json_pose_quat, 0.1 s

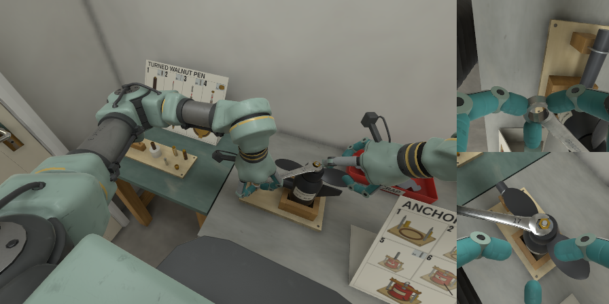R 485 -78 296, 35 51 -79, 48 -82 -31, 46, tips 0 -31 133, 27 16 132, -27 16 133. L 397 90 219, 11 -12 -99, 79 61 2, 20, tips 0 23 132, 14 -6 131, -14 -8 131. Base. Head 25 48. Camera 98 33 690, 60 28 -75, 42 -91 0
{"right": {"position": [0.485, -0.078, 0.296], "rotation": [0.222, -0.923, -0.205, -0.238], "gripper": 0.046, "thumb": [0.000, -0.031, 0.133], "index": [0.027, 0.016, 0.132], "middle": [-0.027, 0.016, 0.133]}, "left": {"position": [0.397, 0.090, 0.219], "rotation": [0.077, 0.440, 0.894, -0.027], "gripper": 0.020, "thumb": [0.000, 0.023, 0.132], "index": [0.014, -0.006, 0.131], "middle": [-0.014, -0.008, 0.131]}, "base": [0.000, 0.000, 0.000], "head": [0.437, 0.838]}

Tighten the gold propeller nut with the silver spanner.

{"right": {"gripper": 0.047}, "left": {"position": [0.401, 0.088, 0.219], "rotation": [0.078, 0.440, 0.894, -0.027], "gripper": 0.005, "thumb": [0.000, 0.006, 0.120], "index": [0.008, 0.001, 0.126], "middle": [-0.005, 0.009, 0.119]}, "head": [0.435, 0.838]}
